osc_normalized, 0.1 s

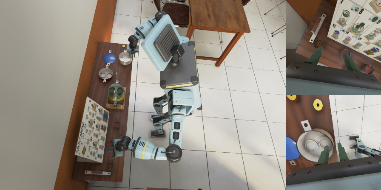R 392 -402 70, 0 0 -100, -100 -9 0, 28. L 476 544 151, 43 10 -90, 22 -98 0, 67. Base. Camera 383 841 1586, -7 -47 -88, -99 -4 10

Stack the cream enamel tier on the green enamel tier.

[0.000, 0.000, 0.000, 0.000, 0.000, 0.000, 0.49, 0.009, 0.125, -0.026, 0.004, -0.018, 0.020, -0.23, 0.000, 0.000, 0.000]
